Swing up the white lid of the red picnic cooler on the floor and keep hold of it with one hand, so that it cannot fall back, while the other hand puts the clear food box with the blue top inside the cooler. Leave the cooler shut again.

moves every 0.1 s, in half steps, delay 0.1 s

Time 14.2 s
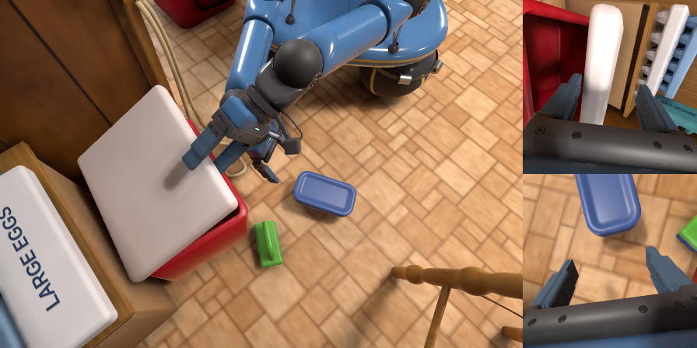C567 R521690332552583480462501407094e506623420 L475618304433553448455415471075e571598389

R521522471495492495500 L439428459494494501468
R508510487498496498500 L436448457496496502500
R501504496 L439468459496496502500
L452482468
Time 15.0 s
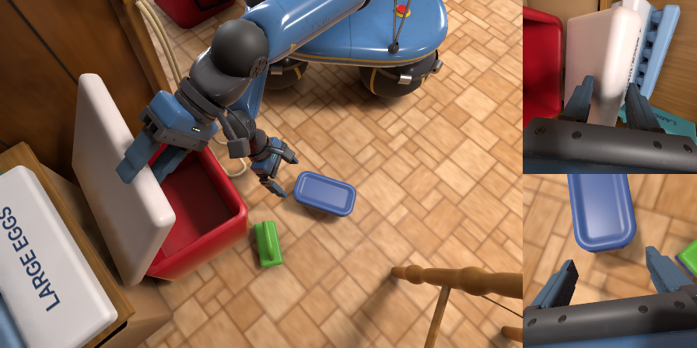C567 R524693328555581480466500406094e506621415 L457604293435551444457414473045e555568378

hold
R508510499 L500508498500498502507
R516522496
R525536493
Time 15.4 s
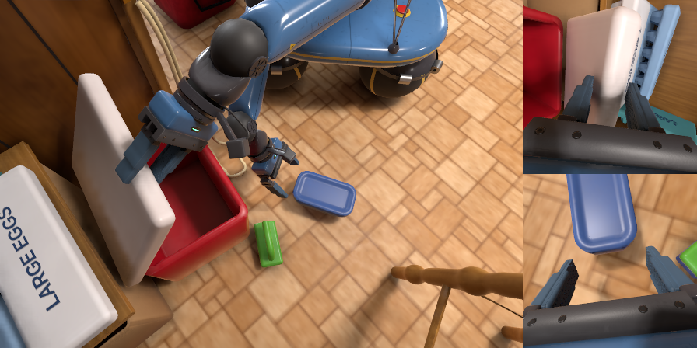C567 R525695328555581480466500406094e506621415 L457604293435551444457414473045e555567378

R533548492
R535550490
R533546490
R525536493
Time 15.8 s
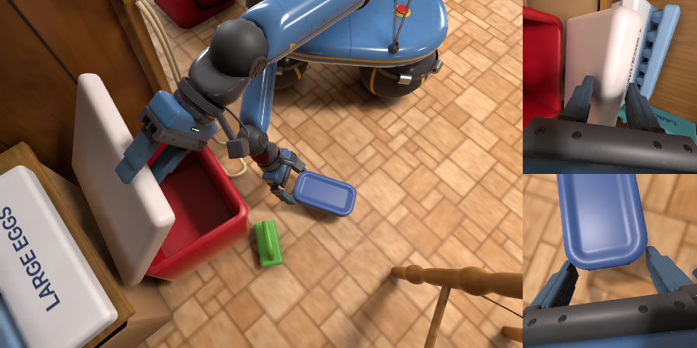C567 R532705326555581480466500406094e507619408 L457604293435551444457414473045e555567378

R519528494
R511518495
R508510497
hold
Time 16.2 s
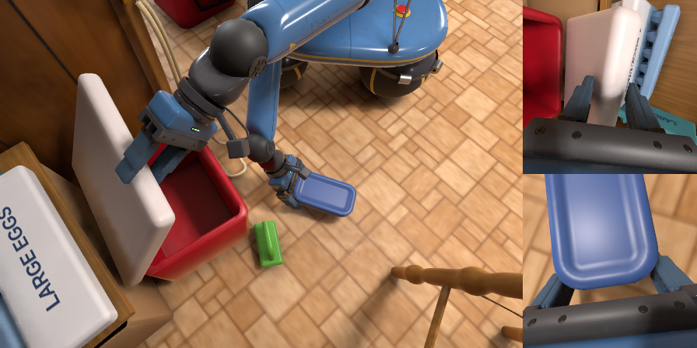C567 R536710324555581480466500406094e508615401 L457604293435551444457414473045e555567378

R500502502
R500500502502500500475
hold
hold
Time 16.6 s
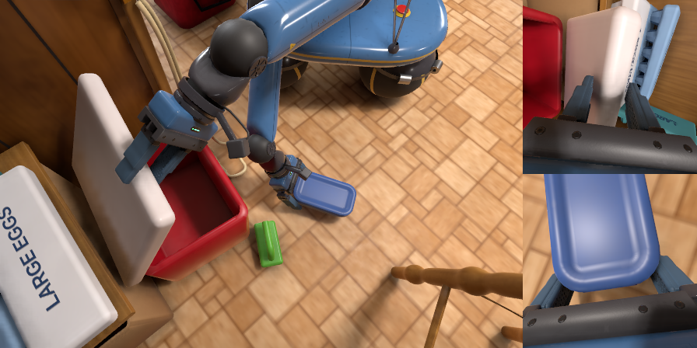C567 R536710325555581480466500406094e508615400 L457604293435551444457414473045e555567378

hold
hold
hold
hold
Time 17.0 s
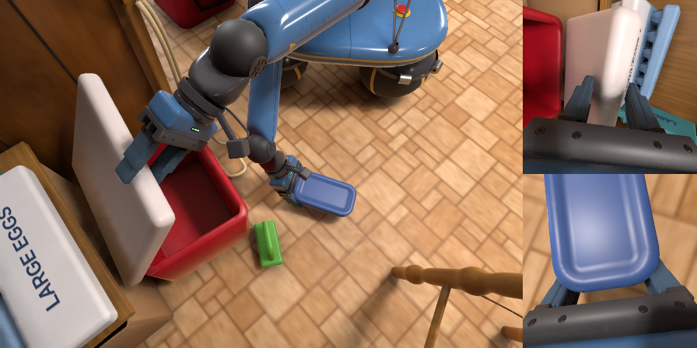C567 R536710325555581481466500406077e508615400 L457604293435551444457414473045e555567378

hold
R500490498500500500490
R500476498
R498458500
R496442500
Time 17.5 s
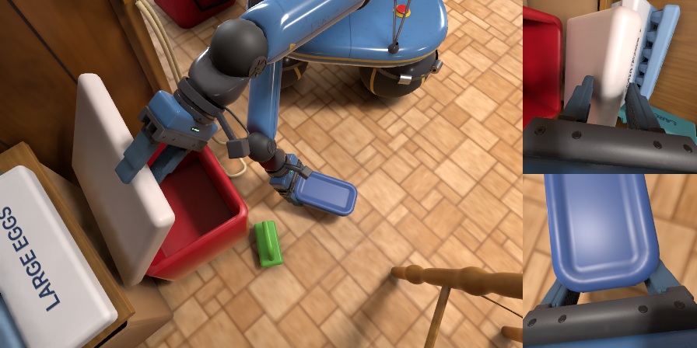C567 R536707324555581481466500406077e508616403 L456604293435551444457414473045e555567378

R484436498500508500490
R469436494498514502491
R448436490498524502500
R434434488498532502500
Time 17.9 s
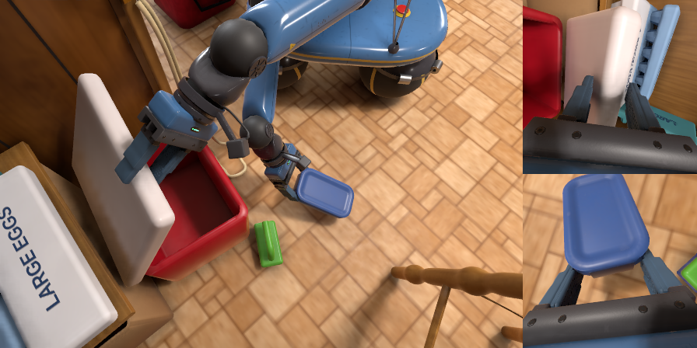C567 R530692324552582476459499409079e508621413 L456604292435551444457414473045e555567378

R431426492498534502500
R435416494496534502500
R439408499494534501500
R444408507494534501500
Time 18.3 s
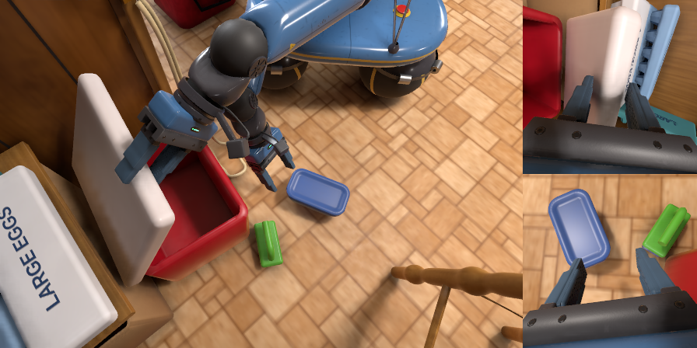C567 R516675322542582461437496422069e507623422 L456604292435551444457414473045e555567378

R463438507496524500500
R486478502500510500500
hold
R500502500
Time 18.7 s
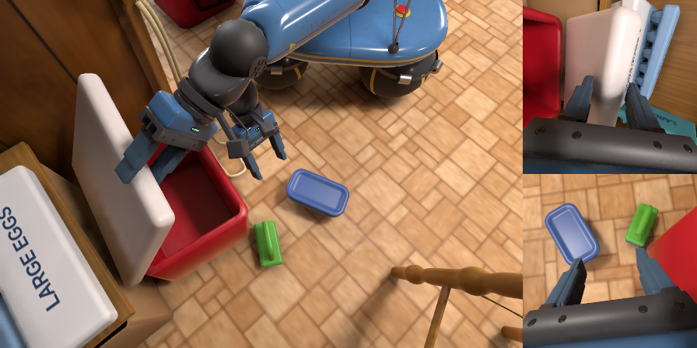C567 R509664324536581454427494432069e507624428 L456604292435551444457414473045e555567378

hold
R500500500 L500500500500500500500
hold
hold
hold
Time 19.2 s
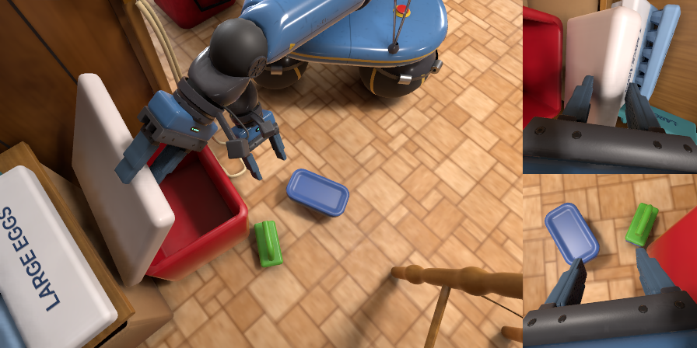C567 R509664324536581454427494432069e507624428 L456604292435551444456414473045e555567378

hold
R506516503500494500525
R513534508502488498500
R520558516504478498500
R527578521504470498500
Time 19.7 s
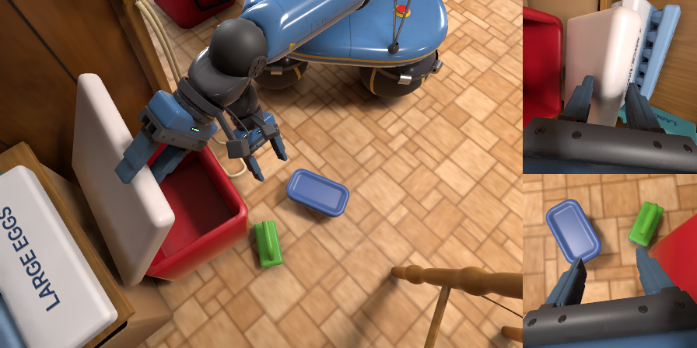C567 R511668325539581456430495429069e507624428 L456604292435551444456414473045e555567378

R533588524504466498500
R531586526504466498500
R525570523504472498500
R518550516502480498500
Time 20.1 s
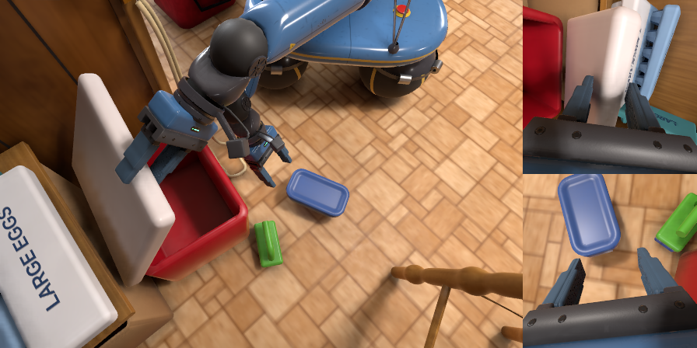C567 R518688330550581471452499412088e506623422 L457604293435551444456414473045e555568378

R509526509500490498500
R502510504500496500500
hold
hold
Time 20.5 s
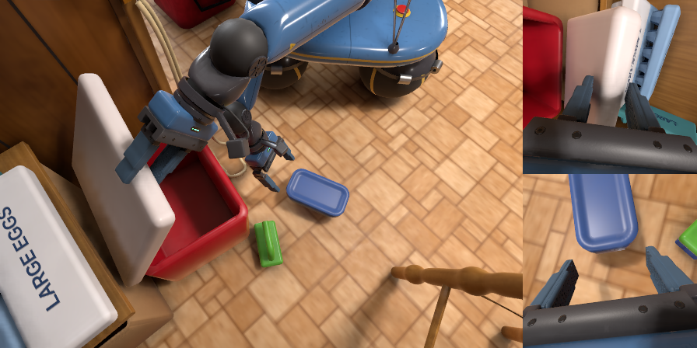C567 R520693332553581475458500409094e506623421 L457604293435551444456414473045e555567378

R508508497
R515522494
R525536489
R533548486
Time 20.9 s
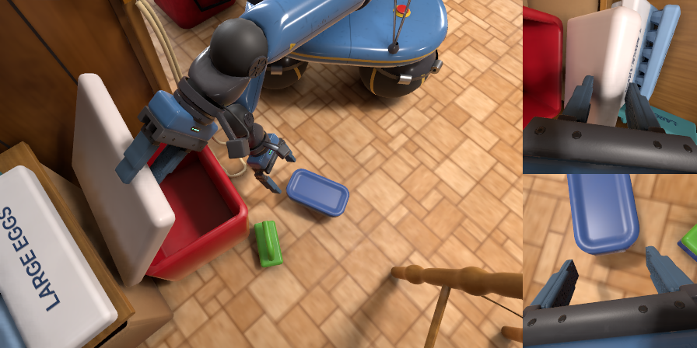C567 R522696331553581475458500409094e506623420 L457604293435551444456414473045e555567378

R535548486
R531542488
R523534489
R517526492500500500500
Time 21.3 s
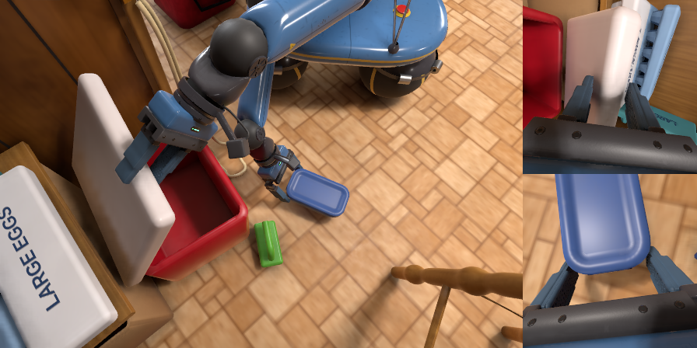C567 R529706328553581476458500409094e507620412 L457604293435551444456414473045e555568378

R512516497
R506508497
hold
hold
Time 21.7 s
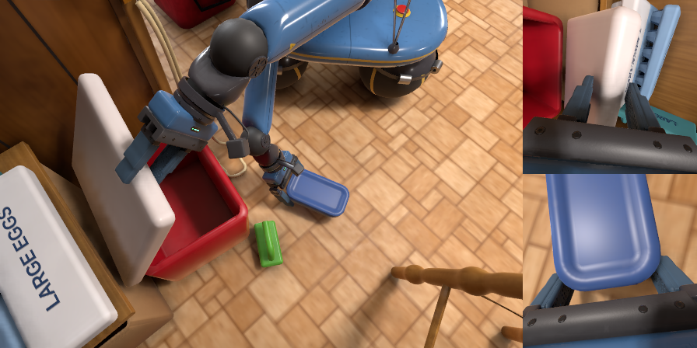C567 R531710327553581476458500409094e507618407 L457604293435551444456414473045e555567378

R500500500500500500474
hold
hold
hold
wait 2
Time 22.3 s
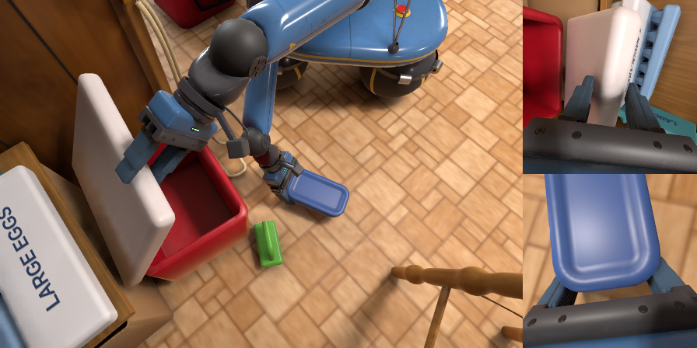C567 R531710327553581476458500409078e507618407 L457604293435551444456414473045e555567378

hold
hold
R500494500
R500488500
R500474500
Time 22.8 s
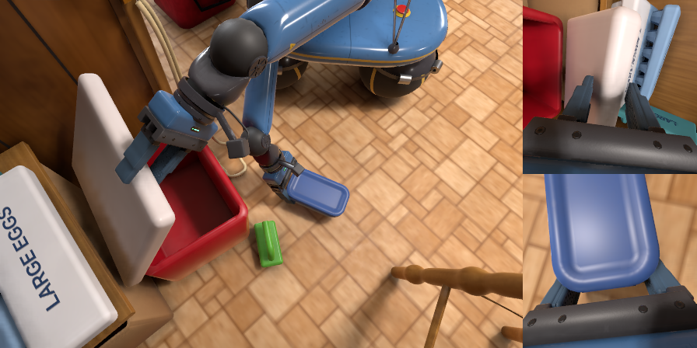C567 R531709326553581476458500409077e507619408 L457604293435551444456414473045e555567378

R500462500
R500452500
R500448500
R500456500
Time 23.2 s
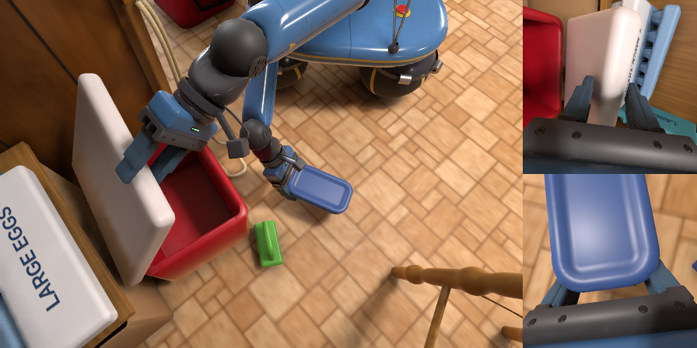C567 R531701327553581476458500409077e508621413 L457604293435551444456414473045e555567378

R500470500
R500484500
hold
hold
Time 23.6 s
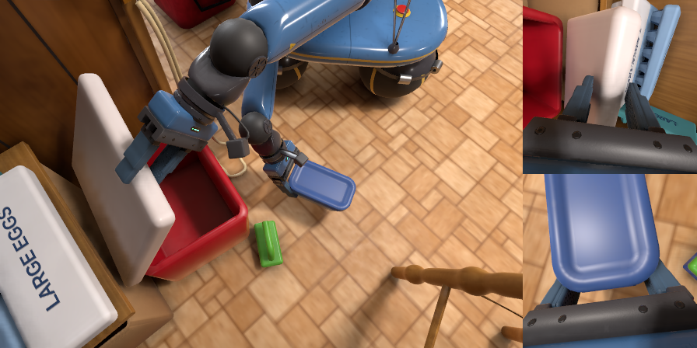C567 R531695327553581476458500409077e508622416 L457604293435551444456414472045e555567378

hold
R491492495500506500500
R479480493500512500500
R460462489500520502500
R444442485499528504500
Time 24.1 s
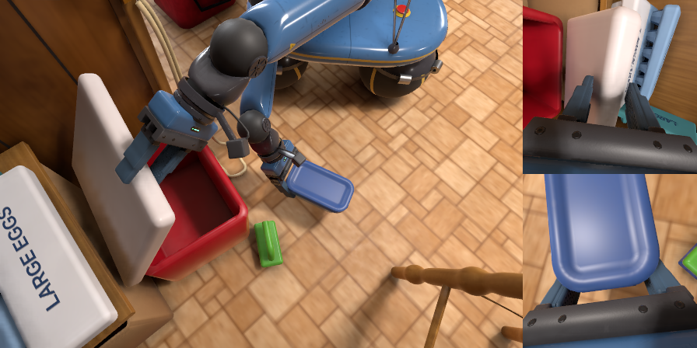C567 R529693326552581473454500411077e508622417 L457604293435551444456414473045e555567378

R440422487496534502500
R447410494496534500500
R452404502496534500500
R451402510494534501500
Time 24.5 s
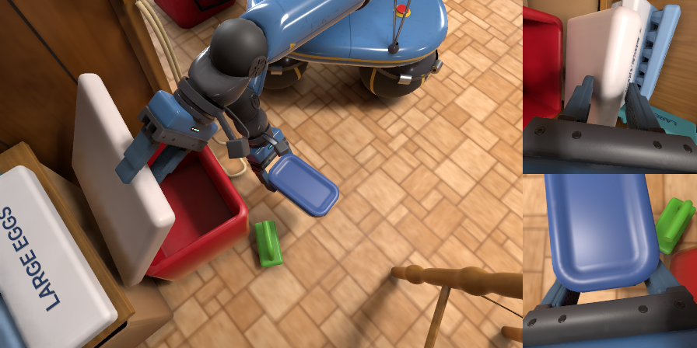C567 R517677324542582461434497425077e508624425 L457604293435551444456414473045e555567378

R448408517494534501500
R440414520496536502500
R432428521496536502500
R424440519499536504500
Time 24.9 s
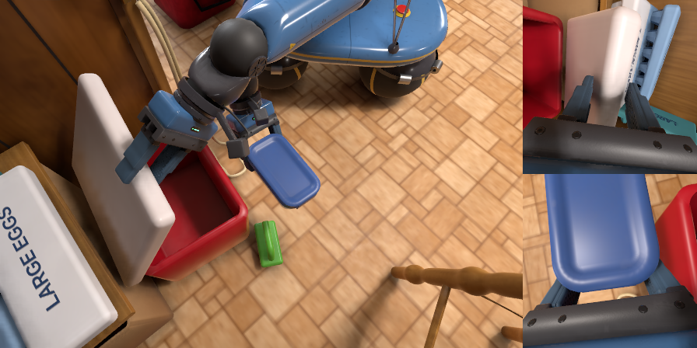C567 R503655328526581447415494448077e509625435 L457604293435551444456414472045e555567378

R417454516501536506500
R413464513503538506500
R409472511507538505500
R406478510509536507500
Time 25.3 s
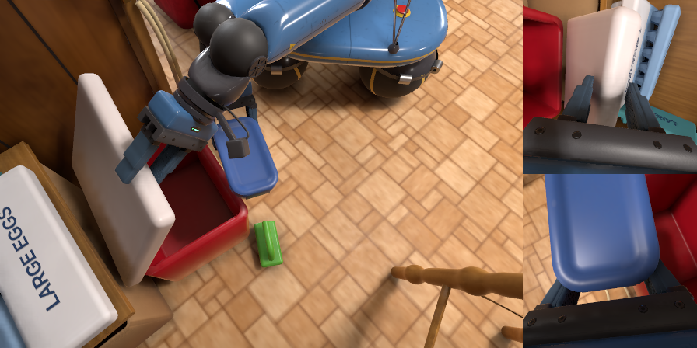C567 R485646332508582443404491474077e507625434 L457604293435551444456414472045e555567378

R406484506513534506500
R412488503517532506500
R430490503515526504500
R452492502510518503500
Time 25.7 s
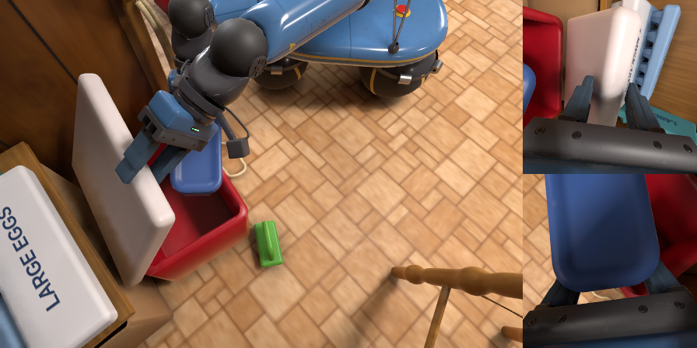C567 R467642334493587451401489495077e504624428 L457604293435551444456414473045e555568378

R474496499506510501500
R490498499
hold
hold
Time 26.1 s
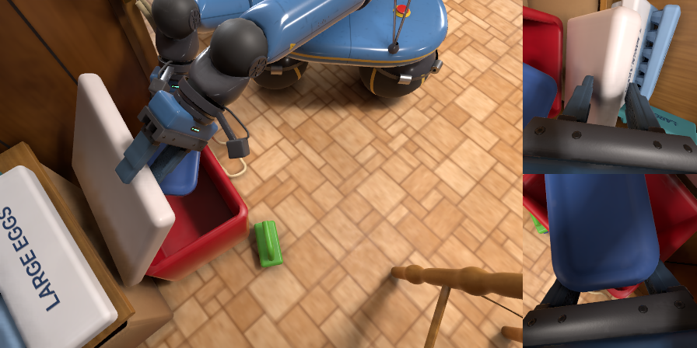C567 R460642334488589457401488503077e501623424 L457604293435551444456414473045e555568378

hold
R497508490500498500500
R494520481500496498500
R490536469500496496500
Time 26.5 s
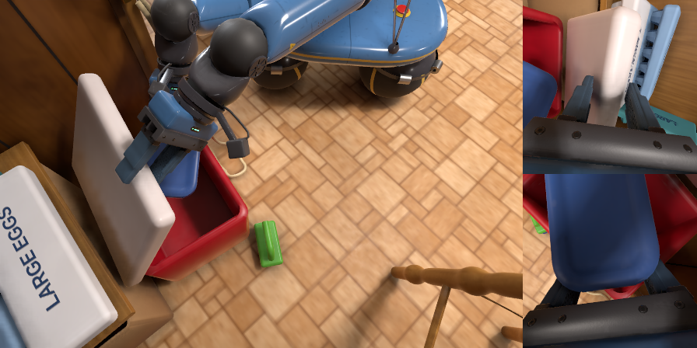C567 R459644332489589457401489502077e500623422 L457604293435551444456414472045e555568378

R487548459501498496500
R487558457503498494500
R489564459503500494500
R489568463501502496500
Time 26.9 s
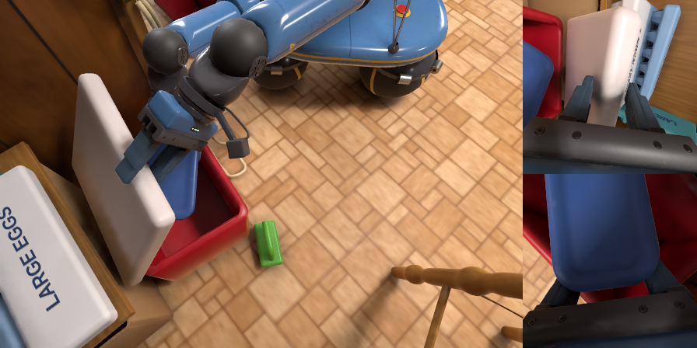C567 R456657323494591459400493500077e497620416 L457604293435551444456414472045e555568378

R492570467501500496500
R495570472503500496500
R495570476
R496570482502500498500
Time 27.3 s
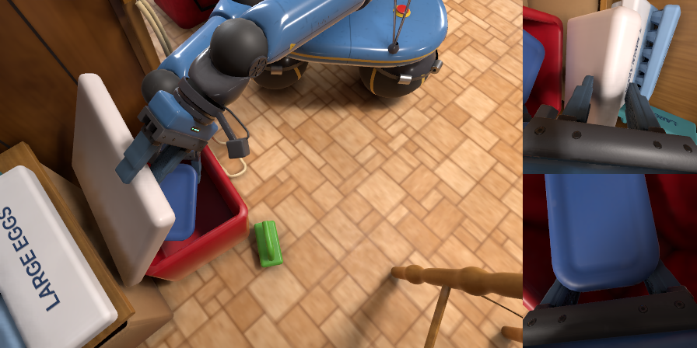C567 R455670317496592461400496501077e495619411 L457604293435551444456414472045e555568378

R496568486502500498500
R497562490502502498500
R499558494
R500552498
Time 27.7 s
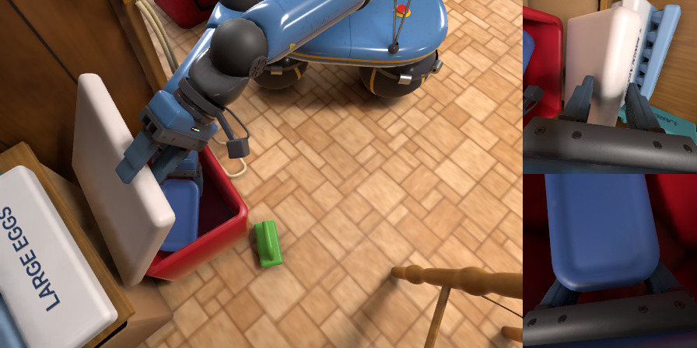C567 R454687314498593463400498501077e492615405 L457604293435551444456414472045e555568378

R500544502
R500534502
R500526502
R500518502
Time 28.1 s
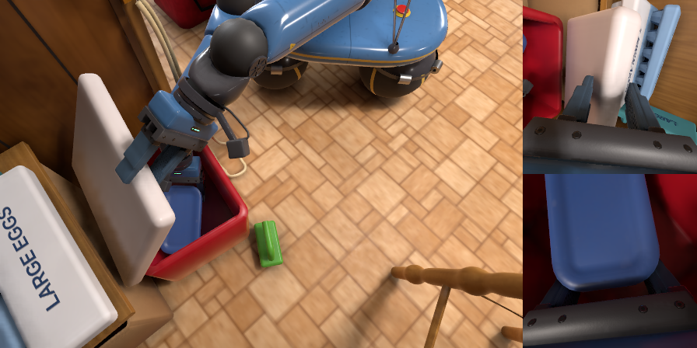C567 R454695314497593463400498501077e491614404 L457604293435551444456414472045e555568378

R500512500500500498510
R500506500500500498503
R500500500500500500509
R500498500
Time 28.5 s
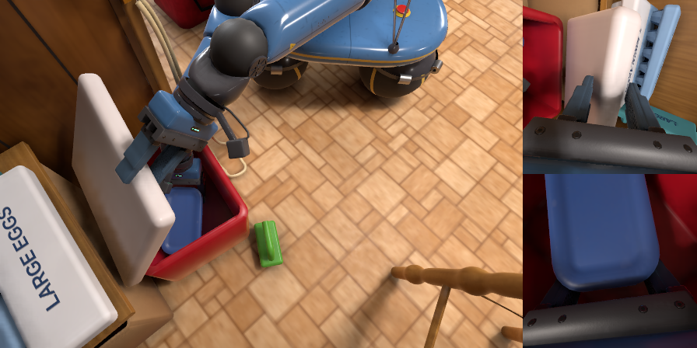C567 R454697315498593463400498501077e490613402 L457604293435551444456414472045e555568378

hold
hold
hold
hold
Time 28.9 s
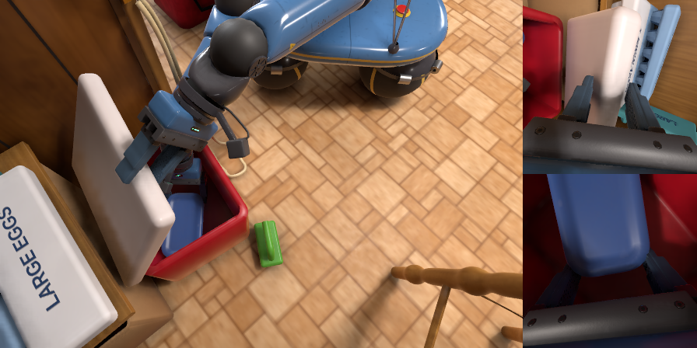C567 R454697314498593463400498501086e490613402 L457604293435551444456414472045e555567378

R500500500500500500508
hold
hold
hold
R500492504
